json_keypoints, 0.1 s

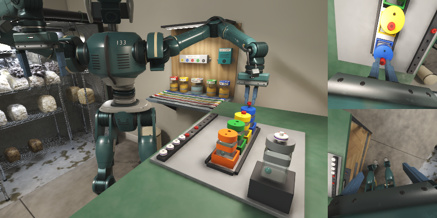R 398 -124 316, 0 0 -100, 0 -100 0, 110. L 217 617 149, 1 -1 -100, -55 -84 0, 16. Base. Camera 973 294 390, -94 -6 -34, -5 100 -3
{"right": {"points": [397.8, -124.4, 436.1, 398.0, -59.2, 316.2, 397.7, -189.2, 316.0]}, "left": {"points": [216.4, 617.6, 268.7, 207.3, 601.9, 148.7, 226.9, 631.8, 148.6]}, "base": [0.0, 0.0, 0.000]}

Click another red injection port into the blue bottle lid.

{"right": {"points": [397.8, -124.3, 436.1, 398.0, -59.2, 316.2, 397.8, -189.2, 316.1]}, "left": {"points": [216.1, 617.5, 258.7, 209.2, 604.8, 138.7, 225.0, 628.9, 138.7]}, "base": [-0.1, 0.1, 0.000]}
